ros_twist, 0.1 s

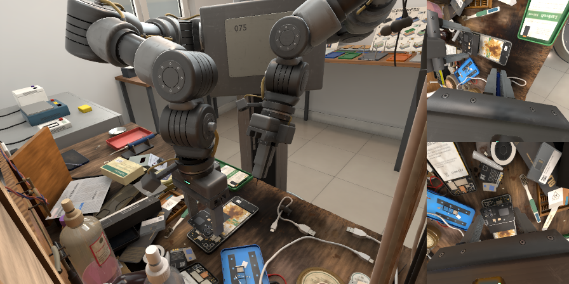R 567 -141 51, 0 0 -100, -64 -77 0, 66. L 468 -28 94, 37 -30 -88, -68 56 -48, 8. Base. Camera 936 -35 425, -87 -16 -47, -12 99 -11

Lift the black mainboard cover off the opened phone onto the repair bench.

right_twist: {linear: {x: -0.151, y: 0.131, z: -0.022}, angular: {x: 0.00, y: 0.00, z: 0.00}}
right_gripper: {position: 0.058}
left_twist: {linear: {x: -0.122, y: 0.207, z: 0.029}, angular: {x: 0.37, y: 0.45, z: 0.00}}
left_gripper: {position: 0.000}
cmd_vel: {linear: {x: 0.000, y: 0.000}, angular: {z: 0.00}}
